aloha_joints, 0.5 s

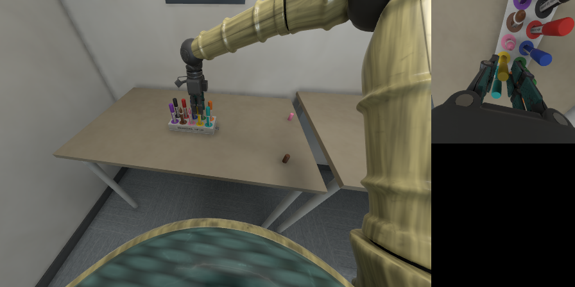R joints 129 2 56 88 -45 -68 -26, 709 179 138, -1 -1 -100, 100 -1 -1, 28. Torso joints 449. Base. Camera 129 11 518, 68 10 -72, 14 -99 0
[2.254, 0.043, 0.982, 1.532, -0.793, -1.188, -0.454, 0.25, 0.449, 0.000, 0.000, 0.000]

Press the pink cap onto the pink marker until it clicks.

[2.274, 0.053, 0.989, 1.523, -0.777, -1.214, -0.468, 0.26, 0.449, 0.000, 0.000, 0.000]
